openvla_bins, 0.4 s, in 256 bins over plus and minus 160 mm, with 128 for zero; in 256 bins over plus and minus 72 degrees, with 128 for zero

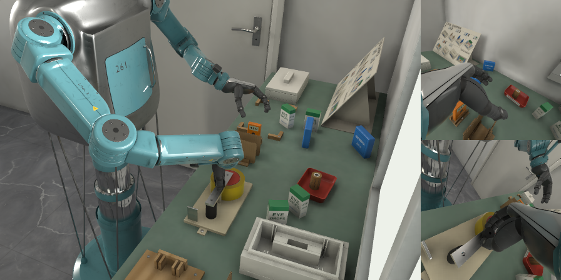R 26 125 1175, -2 84 55, 2 -55 84, 25, tips 15 26 124, 24 65 126, 6 67 126. L 148 -98 1327, 37 89 -28, -88 25 -40, 79, tips 15 0 125, 21 -94 126, 4 -94 126. Base. Camera 846, 2 -83 -56

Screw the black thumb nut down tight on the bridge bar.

128 129 128 126 187 168 20 129 136 125 127 123 126 128 123 126 128 128 128 128 128 128 211 128 128 128 128 128 128 128 128 128 128 128 128
